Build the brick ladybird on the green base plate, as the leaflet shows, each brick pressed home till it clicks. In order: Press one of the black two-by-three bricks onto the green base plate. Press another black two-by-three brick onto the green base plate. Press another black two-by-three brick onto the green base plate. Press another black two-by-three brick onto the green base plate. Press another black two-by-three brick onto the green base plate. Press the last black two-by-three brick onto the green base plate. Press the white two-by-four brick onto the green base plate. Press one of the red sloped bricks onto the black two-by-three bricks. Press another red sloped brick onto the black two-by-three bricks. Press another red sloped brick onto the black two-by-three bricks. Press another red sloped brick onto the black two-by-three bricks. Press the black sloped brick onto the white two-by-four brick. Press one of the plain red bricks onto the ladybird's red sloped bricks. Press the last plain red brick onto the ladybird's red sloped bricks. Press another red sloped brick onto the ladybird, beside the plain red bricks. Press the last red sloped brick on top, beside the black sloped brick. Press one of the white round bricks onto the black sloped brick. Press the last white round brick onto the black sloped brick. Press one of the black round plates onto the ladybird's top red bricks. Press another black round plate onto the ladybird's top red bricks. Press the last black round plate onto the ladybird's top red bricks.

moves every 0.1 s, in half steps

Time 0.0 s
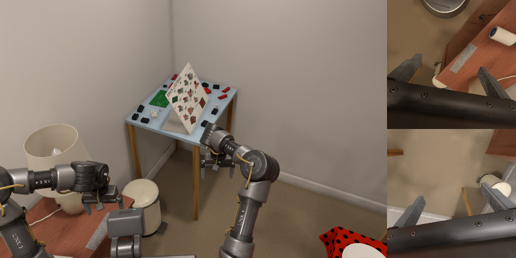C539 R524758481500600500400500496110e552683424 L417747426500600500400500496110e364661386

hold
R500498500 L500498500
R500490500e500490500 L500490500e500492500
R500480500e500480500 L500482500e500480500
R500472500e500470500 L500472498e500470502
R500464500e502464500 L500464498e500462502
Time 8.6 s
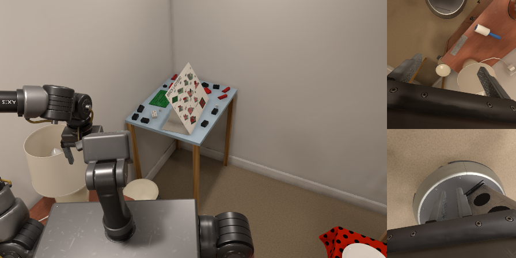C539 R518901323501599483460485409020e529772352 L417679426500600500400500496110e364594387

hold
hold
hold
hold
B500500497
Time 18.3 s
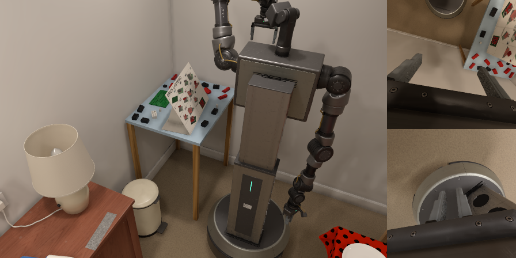C539 R640902524494599485426485434020e659772541 L591679659500600500407500537110e528594645

R501500503 B546503570
B550503574
B552504578
B553504580
B554504581
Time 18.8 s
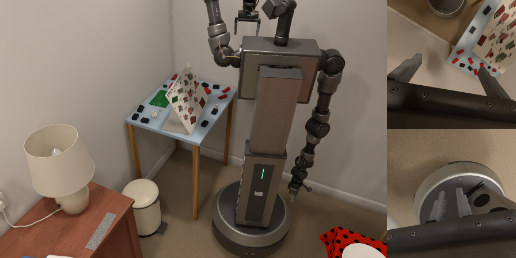C539 R656902566498599484448485416020e670772586 L571679682500600500400500510110e514594649

B552504577
B551504576
B547503570
B544503565
B539503558
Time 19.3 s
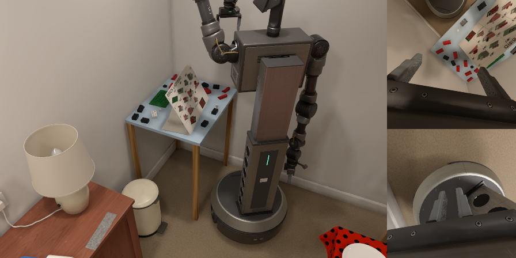C539 R660902607503599484472485405020e667772631 L547679696500600500401500483110e500594650

B533502550
R501500497 B526502538
B519501528
R501500497 L504498495 B512501518
B505501509
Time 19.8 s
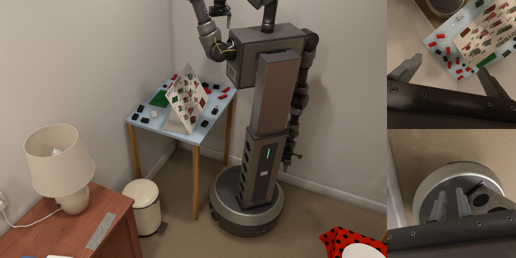C539 R658901624505599484483485403020e661772652 L535679701501600500404500472110e493594649

B501501511
B500501522
B500501539
B500501553
B500501563
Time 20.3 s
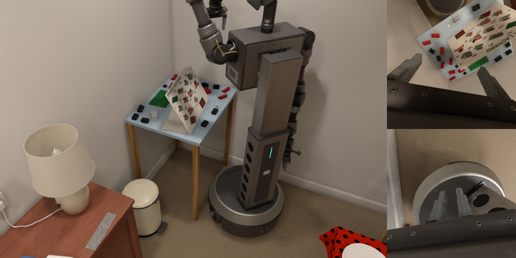C539 R658902630506599485493485401020e658772659 L528679694500600500407500463110e491594639

L497500499 B500501571
R500500500 B499501573
B499501573
B500501569
B500501561
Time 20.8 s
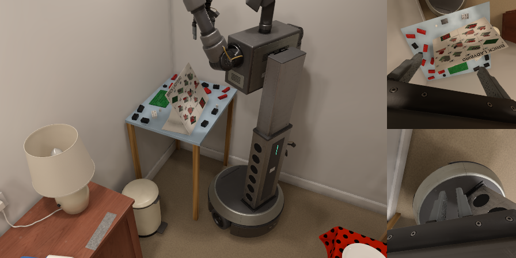C539 R653902648510599487521486403020e647772674 L511679672500600500422500438110e491594611

B499501550
B499501537
B500501523
hold
L500500504
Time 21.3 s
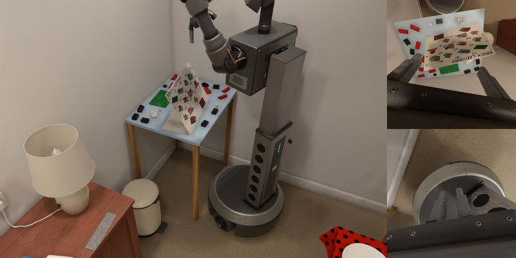C539 R651902653511599488530485406020e641772680 L507679664501600500428500431110e494594599

R500500500 L500500504
hold
hold
hold
hold
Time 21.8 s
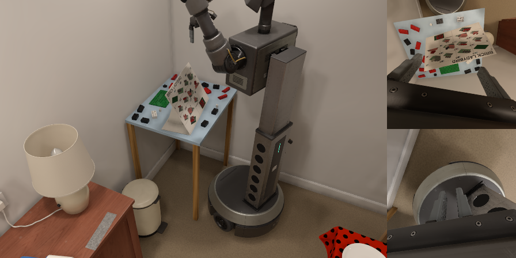C539 R651902653511599488530486406020e641772680 L507679664500600500428500431110e494594599

hold
L508538504500468500500e456526528 B500500500
L518576506500436500500e429548557
L522606510500410500500
L524618512500400500460
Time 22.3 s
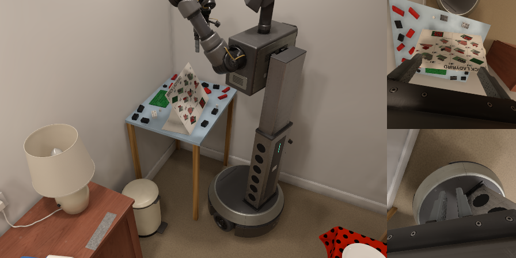C539 R651902653511599488530486406020e641772680 L510692665500600500458500409110e484601609

L530622510502394500460e477544594
L532620508502394500460e487546598
L532620508502394500462e495554606
L528624510502392500500e501564614
L526624512502392500500e507574616
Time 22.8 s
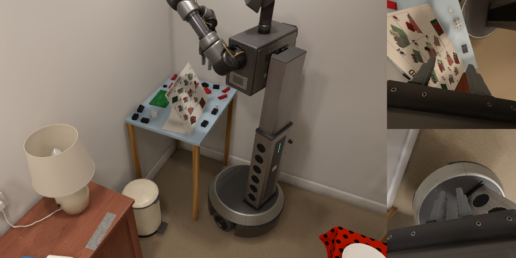C539 R651902653511599488530485406020e641772680 L518727668500600500557500418061e481614636

L528624510502392498500e511586612
L530622508502392498500e513596606
L528622508500392500500e519604600
L528622510500392500500e521612592
L528624510502392500500e509632576
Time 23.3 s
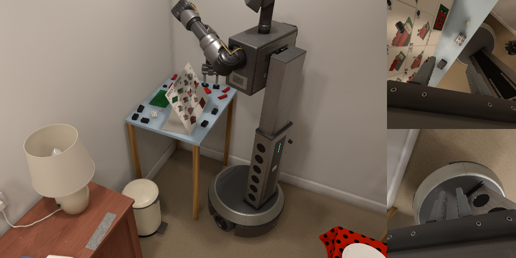C539 R651902653511599488530486406020e641772680 L526759670500600500600500499061e485640663

L528622510502394500500e489660554
L528624508500394500500e488668538
L528620510502394500500e492668520
L528618508502396500500e504656508
L524598508502412500500e504626498
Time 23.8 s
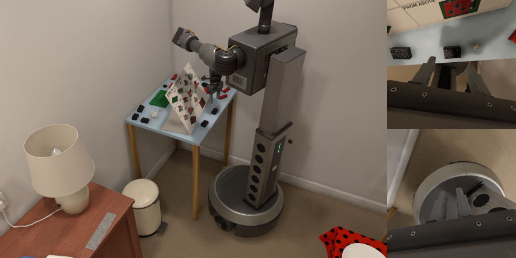C539 R651902653511599488530485406020e641773681 L533790673501600500561500579061e483681672

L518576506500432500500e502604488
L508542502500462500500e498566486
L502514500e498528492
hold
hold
